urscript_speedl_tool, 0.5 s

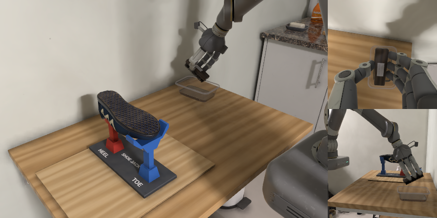R 139 441 1159, -38 87 33, 66 0 75, 28, tips 0 -31 175, 30 21 177, 0 21 177, -30 20 177. Base. Camera 588, 0 49 87, 100 1 0

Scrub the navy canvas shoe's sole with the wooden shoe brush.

speedl(in_tool([-0.063, 0.002, 0.112, 0.00, 0.00, 0.00]), a=5)
rq_move(233)
set_thumb([0.000, 0.000, 0.000])
set_index([0.000, 0.000, 0.000])
set_middle([0.000, 0.000, 0.000])
set_ring([0.000, 0.000, 0.000])
set_base([0.000, 0.000, 0.000])
